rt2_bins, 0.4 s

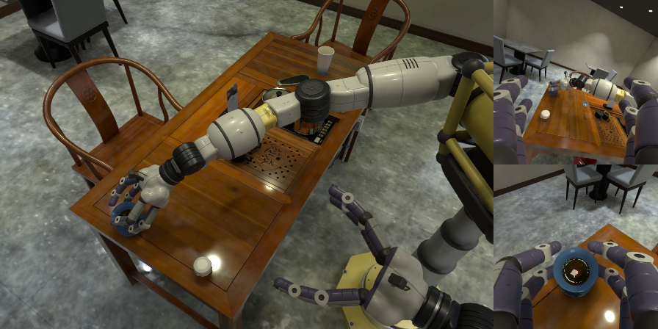R 1224 -192 847, 78 14 -61, 17 -98 0, 54, tips 29 -43 233, 29 37 232, -29 50 234, -29 -50 234. L 681 174 1210, 72 -70 -7, -63 -69 35, 202, tips 29 117 235, 29 -117 234, -29 -117 234, -29 117 234. Camera 887 515 1911, -10 -63 -77, -99 13 2

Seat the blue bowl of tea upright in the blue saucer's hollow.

0 127 128 111 128 128 128 186 128 128 128 128 128 128 128 128 128 128 128 128 128 128 128 128 128 128 0 128 128 128 128 128 128 128 128 128 128 128 128
